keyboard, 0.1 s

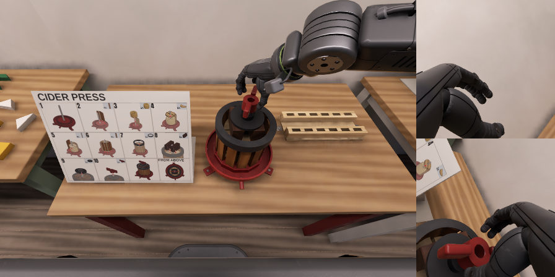R 103 297 333, 2 100 4, -55 -3 83, 51, tips 13 8 104, 20 71 105, 5 71 105, -8 33 53, -18 33 49. L -406 161 321, 26 79 56, -33 62 -71, 36, tips 12 -15 105, 19 -63 106, 6 -63 106, -8 -34 56, -18 -33 50. Base. Head 0 54. Camera 581, 0 81 58, 100 0 0

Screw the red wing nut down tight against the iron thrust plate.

R> d2 r7 s3 k1 ring 0 0 1
